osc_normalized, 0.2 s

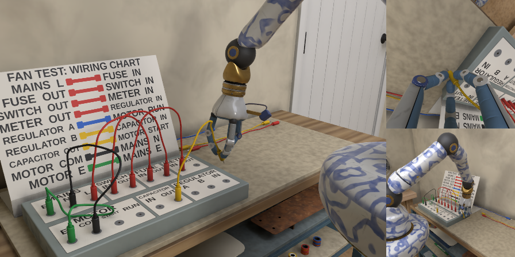R 538 33 79, 2 18 -98, -1 98 18, 12, tips 0 -13 147, 13 7 147, -13 7 147. Base. Camera -110 663 461, 73 -60 -34, -63 -77 0

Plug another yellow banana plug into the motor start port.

[0.004, 0.067, -0.029, 0.063, 0.030, -0.022, 1.00, 0.000, 0.000, 0.000, 0.000, 0.000, 0.000, 0.000, 0.000, 0.000, 0.000, 0.000, 0.000]
